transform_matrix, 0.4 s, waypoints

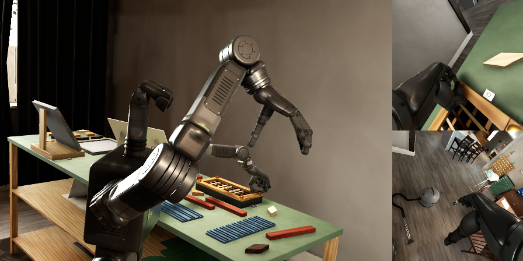R 422 -273 1361, 0 0 -100, 100 0 0, 96, tips 15 -12 123, 21 106 124, 4 106 125, -13 107 122, -28 104 102. L 415 754 903, 2 1 -100, -93 -36 -3, 6, tips 19 -32 106, 18 -61 108, 6 -45 63, -10 -43 56, -22 -42 51. Base. Camera 370 -1277 1572, -13 97 -19, 99 15 7
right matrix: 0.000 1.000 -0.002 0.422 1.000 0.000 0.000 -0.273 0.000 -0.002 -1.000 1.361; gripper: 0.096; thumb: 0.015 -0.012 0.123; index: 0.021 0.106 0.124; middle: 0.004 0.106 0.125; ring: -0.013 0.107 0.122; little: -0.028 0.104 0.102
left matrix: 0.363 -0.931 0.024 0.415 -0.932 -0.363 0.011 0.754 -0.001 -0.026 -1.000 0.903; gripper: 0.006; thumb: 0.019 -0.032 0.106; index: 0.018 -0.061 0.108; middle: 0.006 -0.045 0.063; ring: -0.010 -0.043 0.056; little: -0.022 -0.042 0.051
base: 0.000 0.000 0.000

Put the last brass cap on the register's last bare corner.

right matrix: 0.000 1.000 -0.003 0.422 1.000 0.000 0.000 -0.273 0.000 -0.003 -1.000 1.361
left matrix: 0.363 -0.932 0.022 0.415 -0.932 -0.362 0.011 0.754 -0.002 -0.024 -1.000 0.903; gripper: 0.010; thumb: 0.019 -0.029 0.107; index: 0.018 -0.064 0.108; middle: 0.006 -0.044 0.063; ring: -0.010 -0.044 0.055; little: -0.021 -0.042 0.051
